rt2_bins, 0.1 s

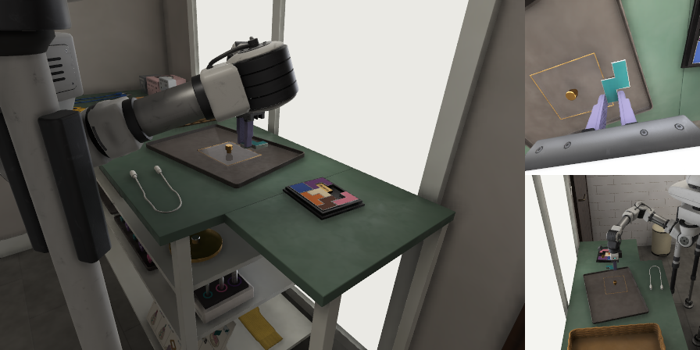R 693 -181 86, -1 0 -100, -58 -81 0, 20. Base. Camera -143 -457 403, 87 23 -43, 27 -96 3

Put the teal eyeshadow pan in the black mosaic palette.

0 125 115 128 127 128 104 222 128 128 128
